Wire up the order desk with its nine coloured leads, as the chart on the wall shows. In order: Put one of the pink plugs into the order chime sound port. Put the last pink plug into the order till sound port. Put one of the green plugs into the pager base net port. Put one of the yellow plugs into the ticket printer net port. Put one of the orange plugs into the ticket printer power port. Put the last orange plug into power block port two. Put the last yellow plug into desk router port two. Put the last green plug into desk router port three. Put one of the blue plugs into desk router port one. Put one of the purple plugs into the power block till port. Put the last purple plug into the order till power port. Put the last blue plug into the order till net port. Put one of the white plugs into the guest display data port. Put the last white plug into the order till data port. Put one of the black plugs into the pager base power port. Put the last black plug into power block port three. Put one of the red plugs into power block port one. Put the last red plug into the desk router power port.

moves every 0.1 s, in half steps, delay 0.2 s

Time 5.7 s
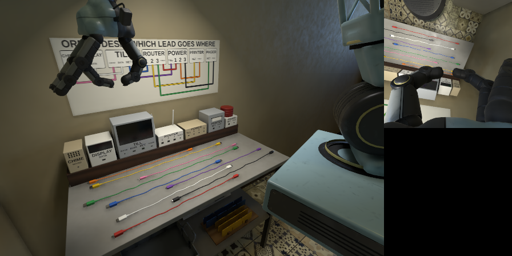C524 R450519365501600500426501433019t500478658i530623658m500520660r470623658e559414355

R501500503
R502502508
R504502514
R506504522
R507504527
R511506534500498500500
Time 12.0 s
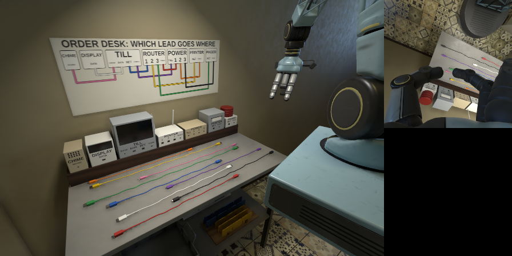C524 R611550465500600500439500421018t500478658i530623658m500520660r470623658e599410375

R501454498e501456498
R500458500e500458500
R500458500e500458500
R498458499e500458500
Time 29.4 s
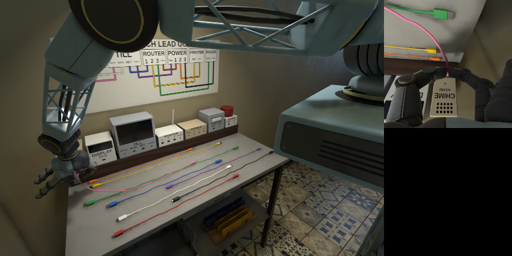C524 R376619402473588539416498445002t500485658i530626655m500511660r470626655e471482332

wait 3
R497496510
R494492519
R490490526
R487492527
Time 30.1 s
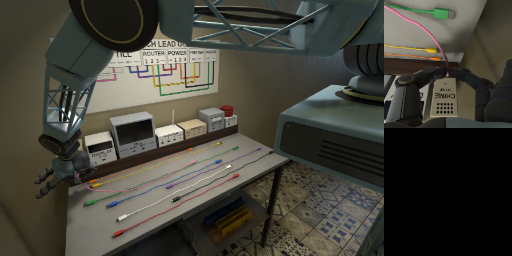C524 R376619402473588539416498445002t500485658i530626655m500511660r470626655e471482333

R486494524
R491498520
R492498514
R495498509
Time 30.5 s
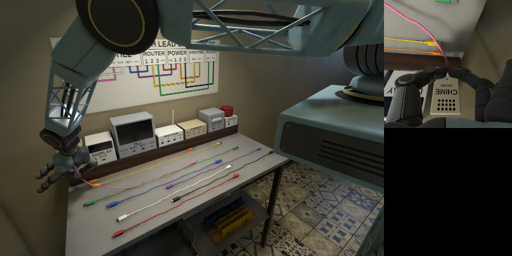C524 R373617408473588539416499445002t500485658i530626655m500511660r470626655e470483337

R493498508
R495498509
R497498510
R498498508
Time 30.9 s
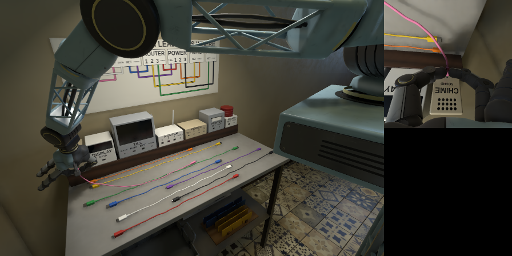C524 R372617410473588539416498445002t500485658i530626655m500511660r470626655e470484340

hold
hold
hold
R490500517
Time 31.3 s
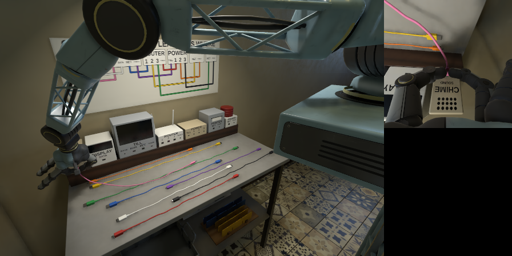C524 R371617411473588539416498445002t500485658i530626655m500511660r470626655e470485341

R483500530
R486498529
R491498520
hold
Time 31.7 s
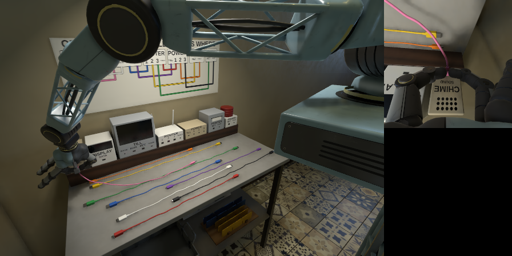C524 R369617413473588539416498445002t500485658i530626655m500511660r470626655e470486343

R496500514
Rt500514491m500479487
R497500512t500505497m500492496
R499500509t500499500m500499500
R501500505m500501500
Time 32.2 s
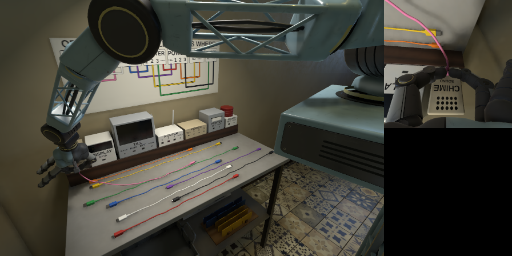C524 R369617414473588539416498445002t500485658i530626655m500511660r470626655e470487344

R505500499t500498500
R510492490m500501500
R515482478t500496500m500502499
R527466456t500495500m500505499
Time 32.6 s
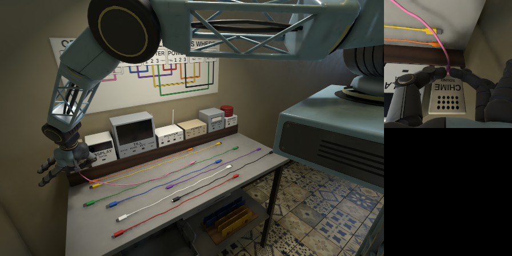C524 R369616415473588539416498445005t500485658i530626655m500513661r470626655e470486344

R545454441500502500500t500496500i500499501m500504499r500499501
R573462461500510500500t500498500m500503500e514430435
R592480500500520500500
R601494525500528500500i500499501r500499501
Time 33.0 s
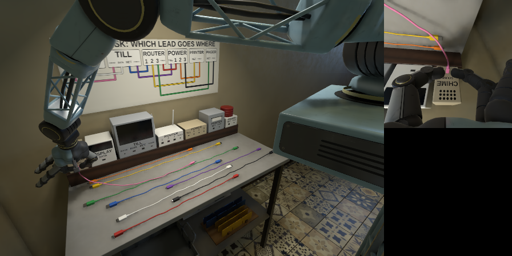C524 R375610406472588539416498446013t500480658i530626656m500517660r470626655e471475336

R600496534498532499500
R596498537498534499500
R592500536500536500500
R588500536501538498500
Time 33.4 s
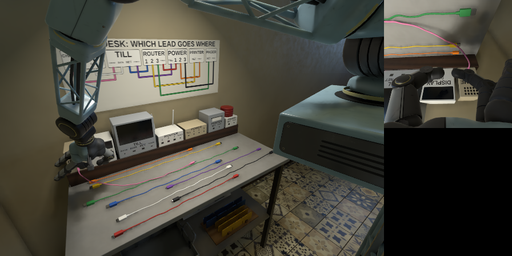C524 R395607409479588543408496461014t500480658i530625657m500518660r470625656e474465328

R582500533501538498500
R578502533500538500500
R578502533500536500500
R577502530501536498500
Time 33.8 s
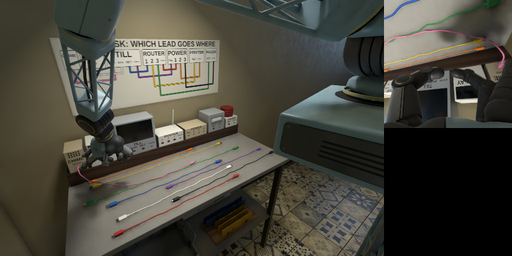C524 R414607416490588547401496487015t500480658i530625657m500518660r470625657e475463324

R578502529501536498500e498516483
R578502524500538500500
R581502523500538500500
R580504525500536500500
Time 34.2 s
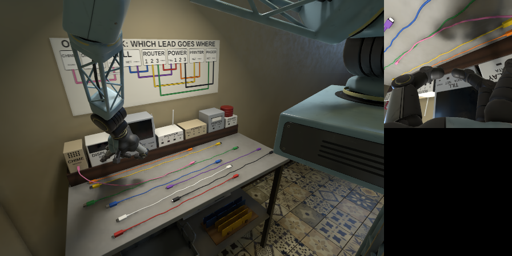C524 R431608422502588548401495513015t500480658i530625657m500518660r470625657e475465322

R581504528501536498500
R580504530501536498500
R582506533500536500500
R586508540500536500500e493512528
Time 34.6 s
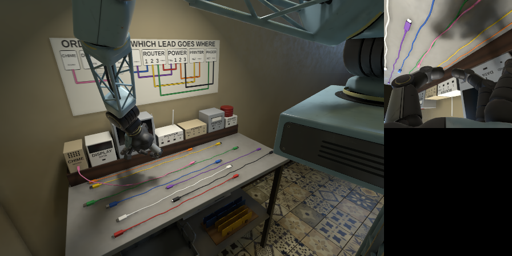C524 R448608427514588546408494540015t500480658i530625657m500518660r470625657e475466322

R588510543500536500500e493516533
R587512545500534500500
R591514550500532500500
R589520553500526500500
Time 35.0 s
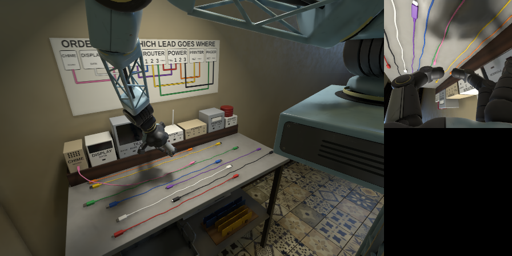C524 R467610435525588540422494562015t500480658i530625657m500518660r470625657e473468328

R587526554501520498500
R574534552501512498500
R557538546e497524561
R536540534e497528545
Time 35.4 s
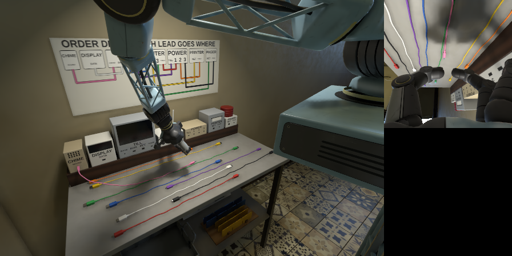C524 R486614446533588535436494577015t500480658i530625657m500518660r470625657e472471341

R517536523e497526529
R504522509e498518515
Re499506502
hold
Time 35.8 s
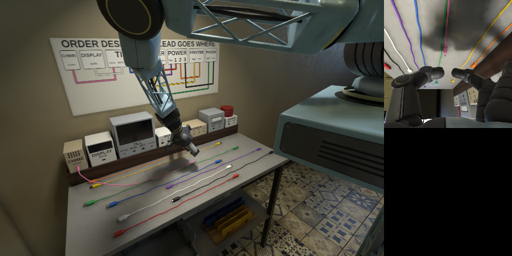C524 R494623453534588534438494578015t500480658i530625657m500518660r470625657e472476352

hold
hold
hold
R499514497
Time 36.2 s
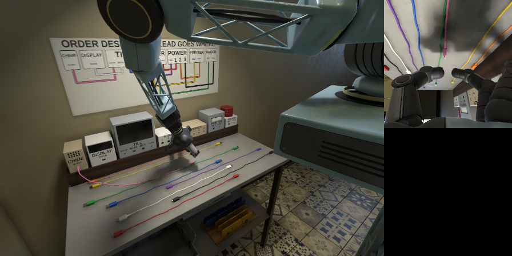C524 R494623454534587534437494578015t500480658i530625657m500518660r470625657e472477352

R499528495
R500536493
R498538492
R500542493
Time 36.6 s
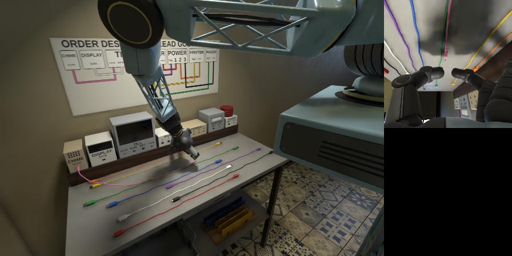C524 R494627453534587534438494578015t500480658i530625657m500518660r470625657e471480352

R499542495
R500536496
R501528498
R502518501
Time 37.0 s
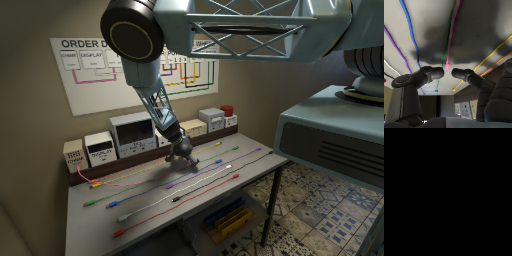C524 R494636452534587534438494578015t500480658i530625657m500518660r470625657e471487352

R502512501
R500506500
Rt500500501
R497504501
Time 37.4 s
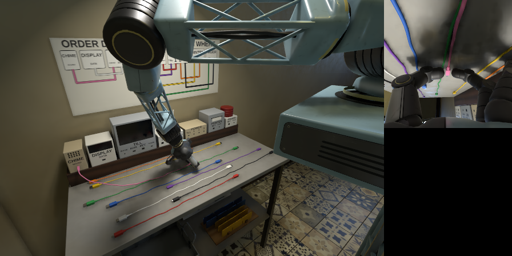C524 R494639451534587534437494578014t500480657i530625657m500518660r470625657e470490353

hold
R497504501500502500500t500500502m500498500
Rt500504501m500495500
R495504501501502498500
Rt500498501m500495500
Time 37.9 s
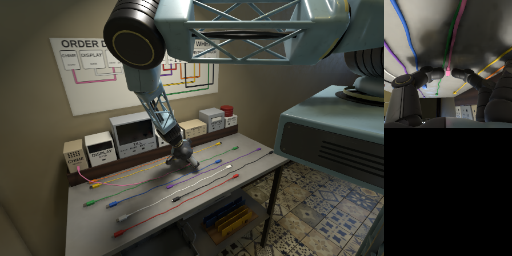C524 R494639451535587534438494578013t500481657i530625657m500517660r470625657e470490354

Rm500495500
Rm500495500
Rm500498500
Rt500506498i500497503m500490494r500498502
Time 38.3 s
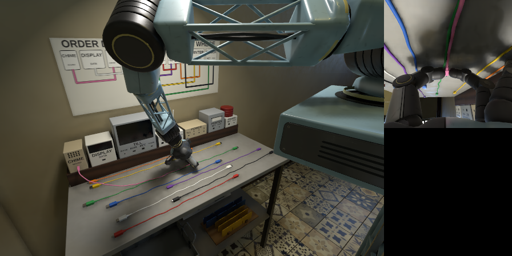C524 R494639452535587534438494579006t500482656i530625657m500511660r470625657e470491353

Rt500509497i500493506m500486491r500495505
Rt500507498m500490494r500493506
Rm500491495
Ri500493506m500490494r500496503
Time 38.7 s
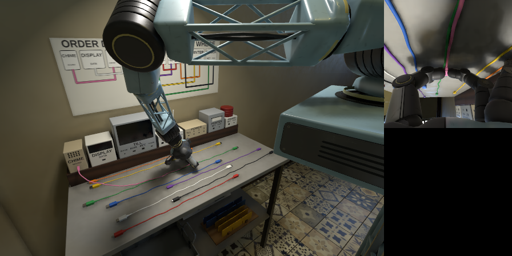C524 R493639452535587534438494579003t500482656i530624658m500509659r470622659e470491353

Rt500507498i500492506m500489494r500496503
Rm500488493r500496503
Rt500508497i500493505m500487493r500495503
Rt500509497i500492506m500486492r500496503
R500504500498500499500t500509496m500485491r500496503
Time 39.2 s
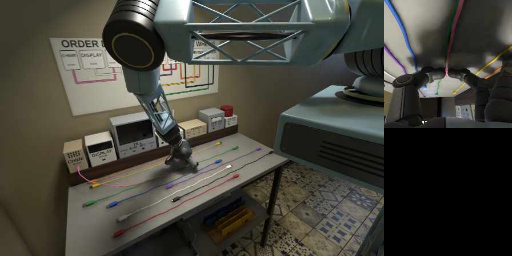C524 R493639452535587535438493579003t500483657i530621660m500509660r470616664e470491353

Rt500510496r500495503
Rt500510495i500492506m500483490r500497502
hold
Rt500511495m500482489r500497501
